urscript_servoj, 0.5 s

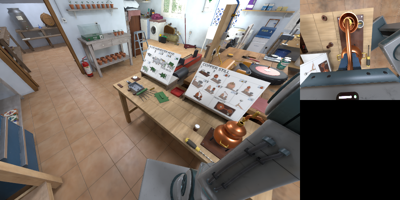R joints 10 6 -42 106 4 69 70, 328 -310 289, 0 0 -100, -84 55 0, 13. Torso joints 455. Base. Camera 3 167 690, 70 15 -70, 21 -98 0
servoj([0.1830, 0.1092, -0.7276, 1.8495, 0.0774, 1.2102, 1.2172])
rq_move(225)
set_torso([0.455])
set_base([0.000, 0.000, 0.0000])

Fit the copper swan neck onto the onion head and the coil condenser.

servoj([0.1837, 0.1109, -0.7268, 1.8624, 0.0776, 1.1978, 1.2164])
rq_move(255)
set_base([0.000, 0.000, -0.0003])
